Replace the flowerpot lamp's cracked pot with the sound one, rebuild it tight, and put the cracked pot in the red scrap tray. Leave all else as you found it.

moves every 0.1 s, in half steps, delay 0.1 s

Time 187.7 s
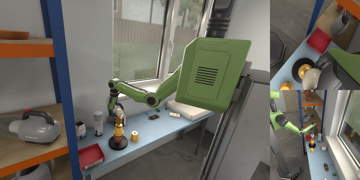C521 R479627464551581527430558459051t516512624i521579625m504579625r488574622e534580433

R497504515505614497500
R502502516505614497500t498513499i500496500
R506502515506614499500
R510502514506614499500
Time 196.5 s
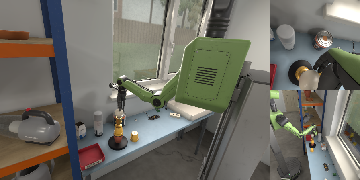C521 R480623468503585448492552585064t512506624i521586626m504586625r487584622e544584438

R525458533524464513500
R543478526527460510500
R562500520528458506500t501500500
R576518517531456501500
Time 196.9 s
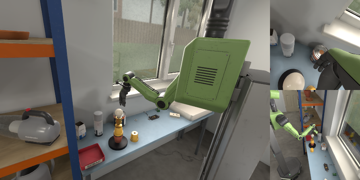C521 R487616475507594465465535587067t514506624i521588626m504588625r487589621e552587440

R584528515533452498500
R588530514536448495500
R590530513537444493500
R588530514539444491500
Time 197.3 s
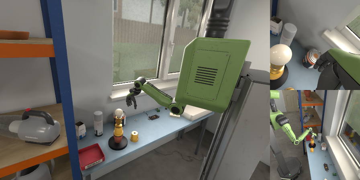C521 R505622480517598495435515574067t515505624i521588626m504588625r487589621e575593438

R590532513540440488500
R592534513542436486500
R592534513545430483500
R592534513545426481500
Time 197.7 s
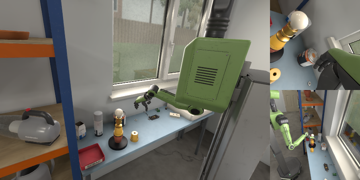C521 R525628484520592534409504541067t515505624i521588626m504588625r487589621e603592437

R594536514545420481500
R596538516545414481500
R594538516539412482500
R588534516534414486500
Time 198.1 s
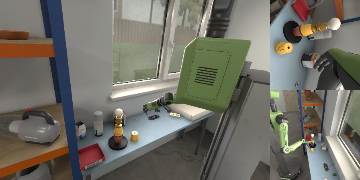C521 R544635489500573568402514484067t515505624i521588626m504588625r487589621e632575443

R567524513524434490500
R546516510515456494500
R522508505508478498500
hold
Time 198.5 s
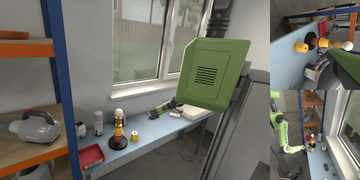C521 R556640491473562573419526448067t515505624i521588626m504588625r487589621e642557454

hold
hold
hold
B500500502
B499500511
